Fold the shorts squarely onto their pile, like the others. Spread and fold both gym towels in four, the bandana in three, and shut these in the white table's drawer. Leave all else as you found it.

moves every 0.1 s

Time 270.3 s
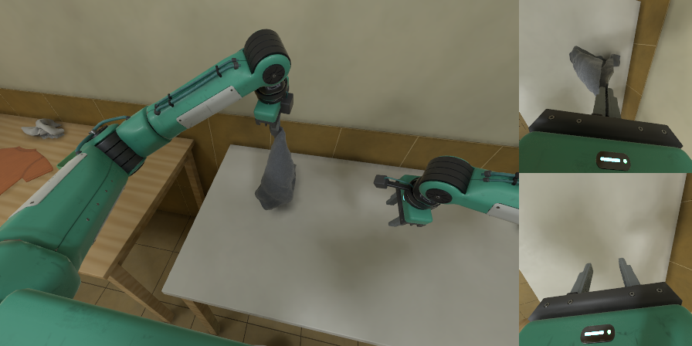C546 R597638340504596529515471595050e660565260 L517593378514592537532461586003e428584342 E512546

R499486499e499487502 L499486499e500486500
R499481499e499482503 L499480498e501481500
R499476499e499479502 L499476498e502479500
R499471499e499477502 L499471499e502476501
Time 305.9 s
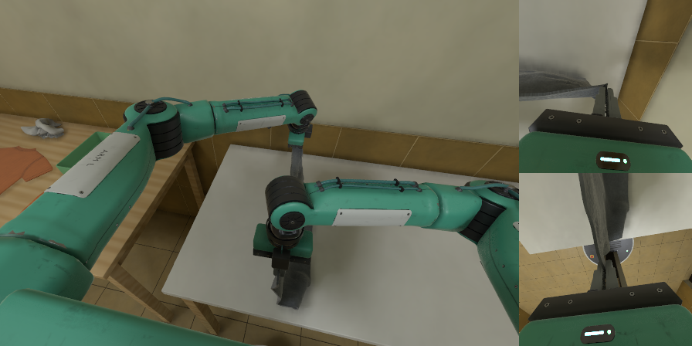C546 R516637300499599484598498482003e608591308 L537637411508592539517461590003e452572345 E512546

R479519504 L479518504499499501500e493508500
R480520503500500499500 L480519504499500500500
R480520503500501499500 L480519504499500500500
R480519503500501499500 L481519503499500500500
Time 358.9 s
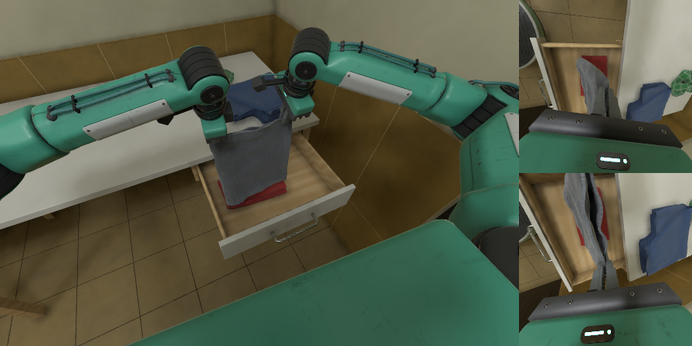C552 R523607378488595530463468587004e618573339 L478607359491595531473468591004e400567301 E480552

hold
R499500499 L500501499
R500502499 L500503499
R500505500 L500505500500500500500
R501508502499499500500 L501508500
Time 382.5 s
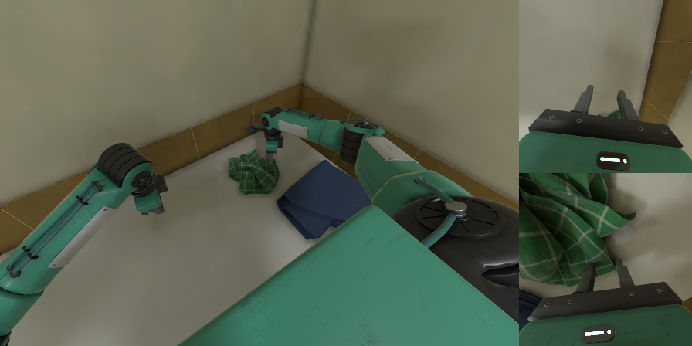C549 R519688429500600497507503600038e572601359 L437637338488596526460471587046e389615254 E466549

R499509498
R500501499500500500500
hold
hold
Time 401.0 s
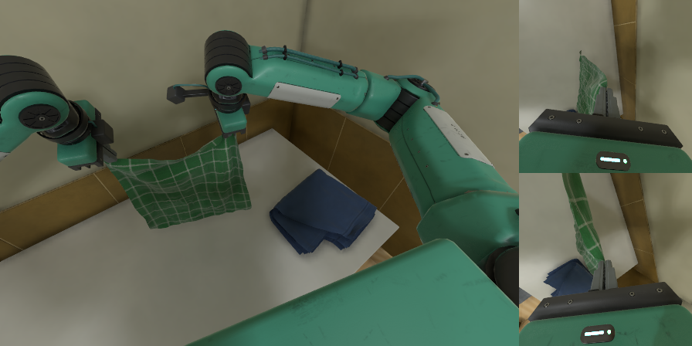C549 R485593361486591538467460585002e581570354 L425594338490592539476460589001e364580265 E480549

R497497494500502501500e496490501 L496498495
R499498496e498492500 L498497497
R500499497
hold
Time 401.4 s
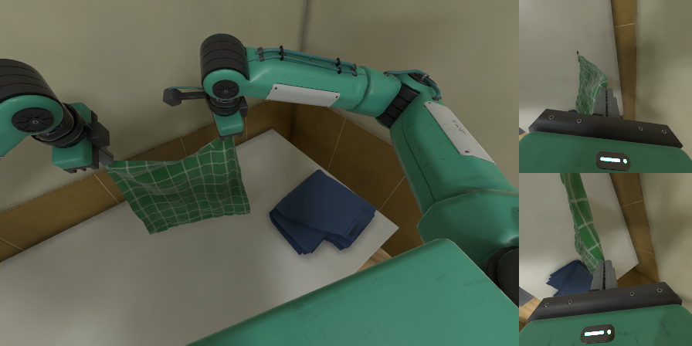C549 R484594359486591538468459586002e580567354 L424594337490592539477460589001e362580263 E480549

L501499499501500500500
hold
hold
L500499499
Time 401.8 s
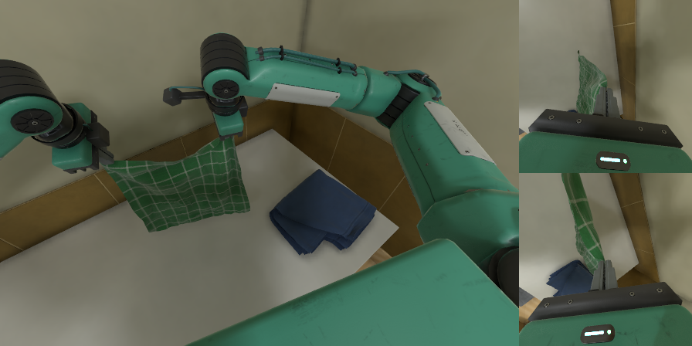C549 R484594359486591538468459586002e580567354 L424594337490591540477459588001e362580263 E480549

hold
R502499499
hold
hold
hold
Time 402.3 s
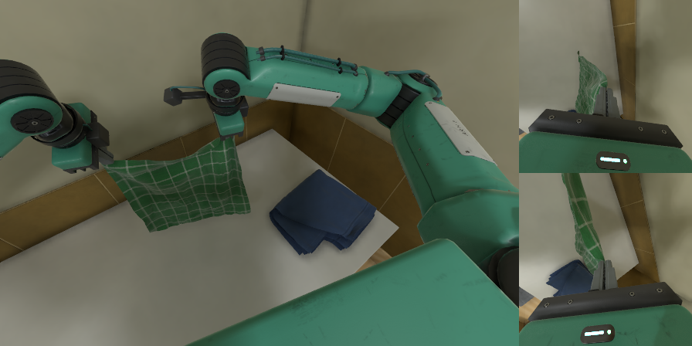C549 R485594359486591538468459586002e581567354 L424594337490591540477459588001e362580263 E480549

B498501503
B490505514
B477511531
B464516546
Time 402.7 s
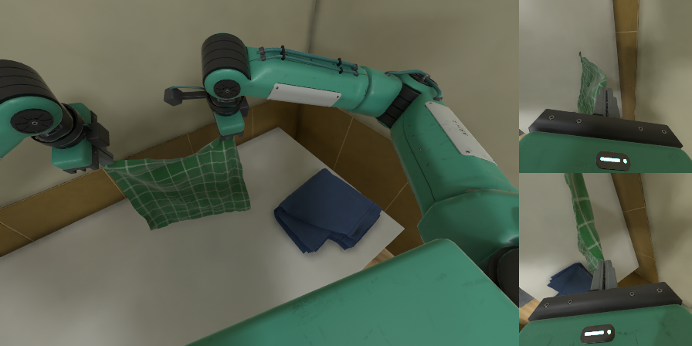C550 R484595358485592537468460586002e580567351 L424594336490592539477460589001e361580260 E480549

B456520557
B452521562
B455520559
B462517551
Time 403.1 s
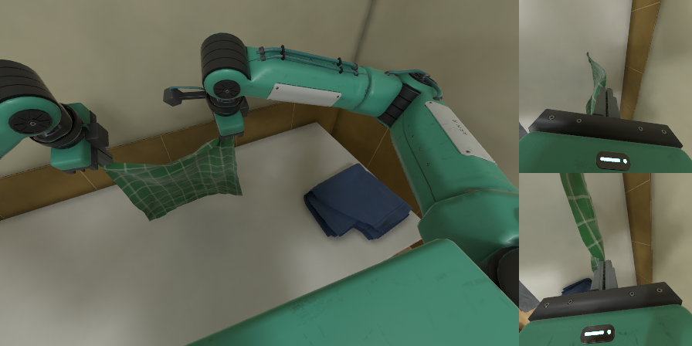C549 R485593359486591539468459585002e582567356 L424594337491591540477459588001e363580264 E480549

B472512538
B486506520
hold
hold
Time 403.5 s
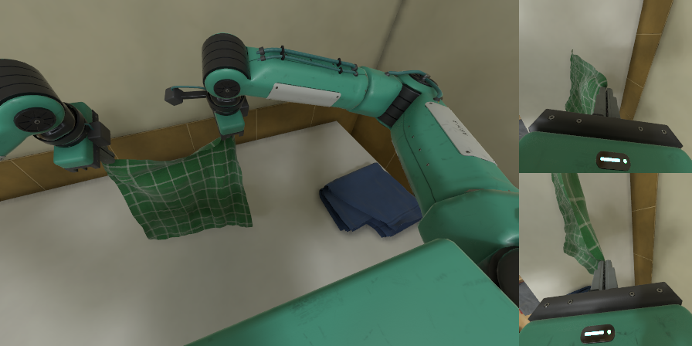C549 R485594361486591538468459586002e581568356 L424594339491591540477459588001e363580265 E480549

hold
hold
hold
hold
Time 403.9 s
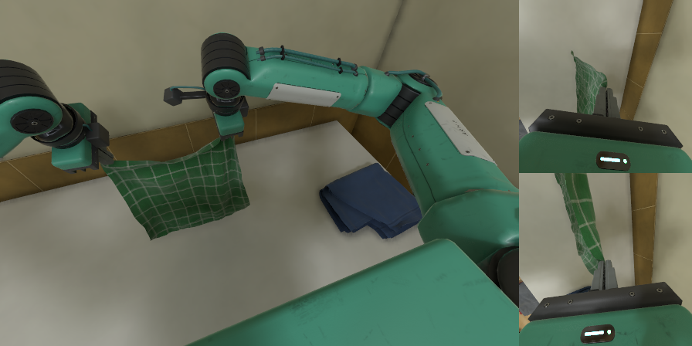C549 R485594359486591538468459586002e581567354 L424594337490591540477459588001e362580263 E480549

hold
hold
hold
hold
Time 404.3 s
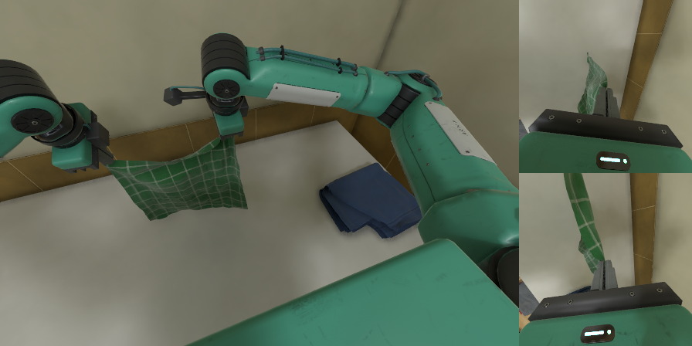C549 R484594359486591538468460586002e581567354 L424594337490591540477459588001e362580262 E480549

E504500
E523500
E551500
E572500
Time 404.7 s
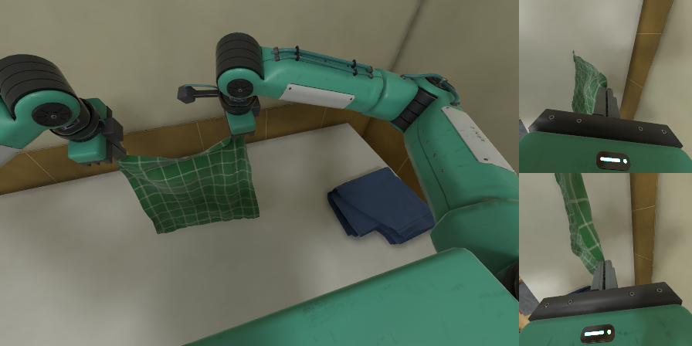C549 R495594361489591539476459588002e591567347 L433594344494591540485459590001e365580275 E485549

E573500
E552500
hold
hold
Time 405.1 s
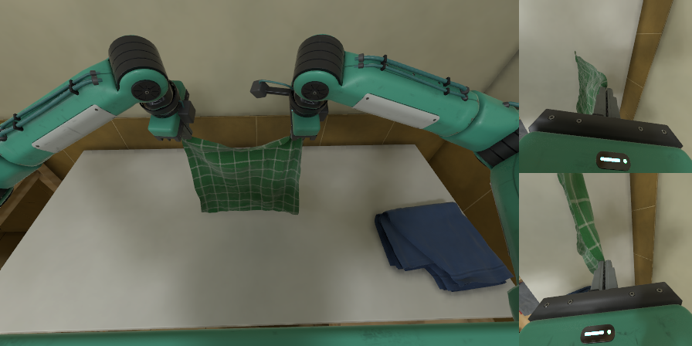C549 R529594359499591541499459591002e618567322 L464594359504591541508459591001e381580309 E499549

hold
hold
hold
hold
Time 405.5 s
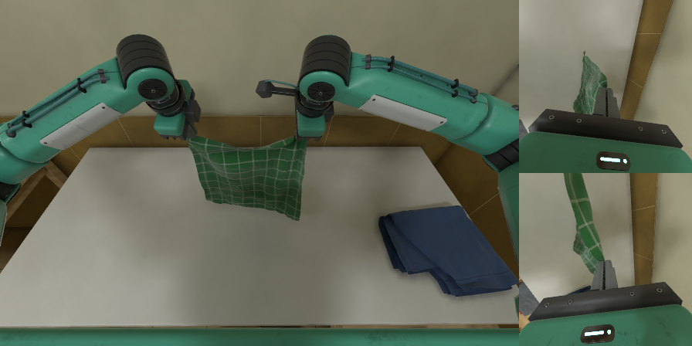C549 R530594359500591541500459591002e619567321 L466594359505591541509459591001e382580310 E500549

hold
hold
hold
hold
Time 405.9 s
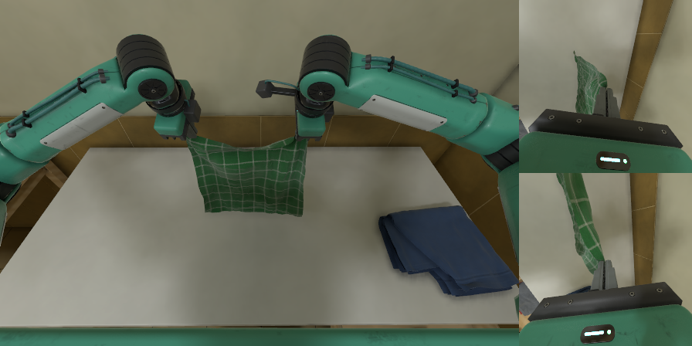C549 R530594359500591541500459591002e619567321 L466594359505591541509459591001e382580310 E500549

hold
hold
hold
hold
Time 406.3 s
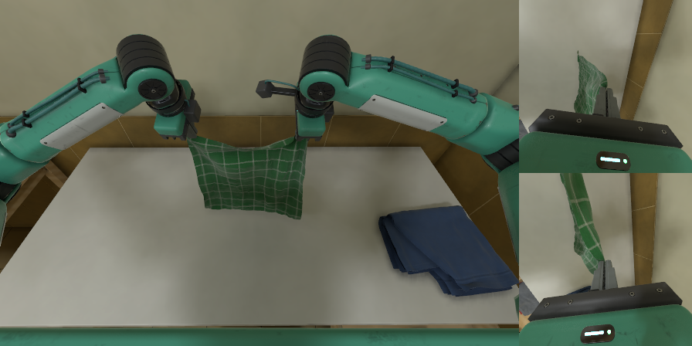C549 R530594359500591541500459591002e619567321 L466594359505591541509459591001e382580310 E500549

hold
hold
hold
hold
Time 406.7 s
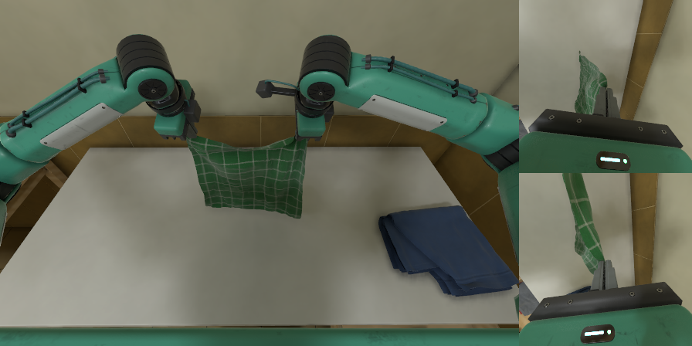C549 R530594359500591541500459591002e619567321 L466594359505591541509459591001e382580310 E500549

hold
hold
hold
hold
